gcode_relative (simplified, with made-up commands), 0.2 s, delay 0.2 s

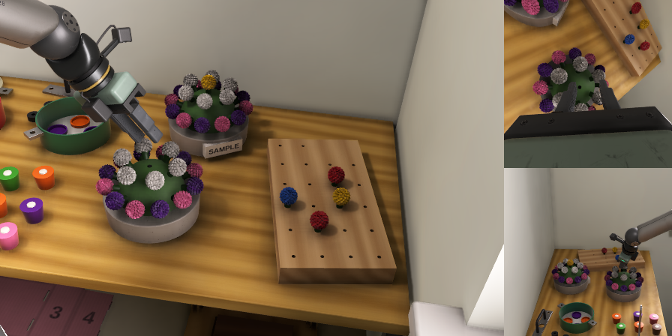R 537 -39 176, 15 -52 -84, -42 -80 42, 38. Camera -218 -307 736, 78 9 -62, 14 -99 4

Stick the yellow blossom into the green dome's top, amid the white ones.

G91 G1 X3.4 Y-46.9 Z-7.4 A3.6 B-0.4 C-0.1 S38.3
